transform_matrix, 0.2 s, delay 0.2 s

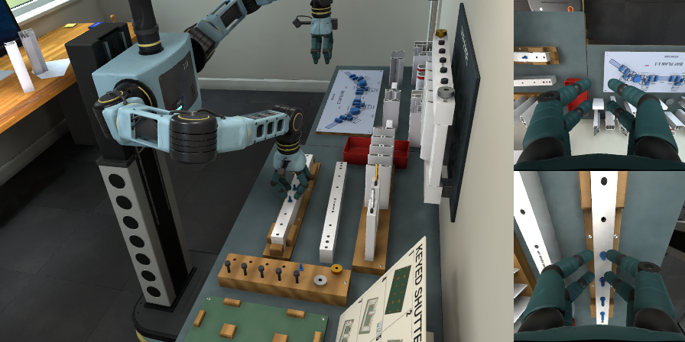R 441 -80 80, 1 0 -100, -100 -1 -1, 17, tips 19 -16 131, 19 17 131, -19 15 131, -19 -15 131. L 448 366 290, 0 0 -100, -1 100 0, 22, tips 19 19 131, 19 -19 131, -19 -19 131, -19 19 131. Base. Camera 724 -1054 834, -30 77 -56, 95 30 -10
right matrix: 0.009 -1.000 0.006 0.441 -1.000 -0.009 -0.001 -0.080 0.001 -0.006 -1.000 0.080; gripper: 0.017; thumb: 0.019 -0.016 0.131; index: 0.019 0.017 0.131; middle: -0.019 0.015 0.131; ring: -0.019 -0.015 0.131
left matrix: -1.000 -0.008 0.001 0.448 -0.008 1.000 -0.001 0.366 -0.001 -0.001 -1.000 0.290; gripper: 0.022; thumb: 0.019 0.019 0.131; index: 0.019 -0.019 0.131; middle: -0.019 -0.019 0.131; ring: -0.019 0.019 0.131
base: 0.000 0.000 0.000

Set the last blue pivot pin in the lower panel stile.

right matrix: 0.008 -1.000 0.003 0.475 -1.000 -0.008 -0.002 -0.179 0.002 -0.003 -1.000 0.081; gripper: 0.016; thumb: 0.019 -0.017 0.131; index: 0.019 0.015 0.131; middle: -0.019 0.016 0.131
left matrix: -1.000 -0.008 0.001 0.448 -0.008 1.000 0.000 0.365 -0.001 0.000 -1.000 0.290
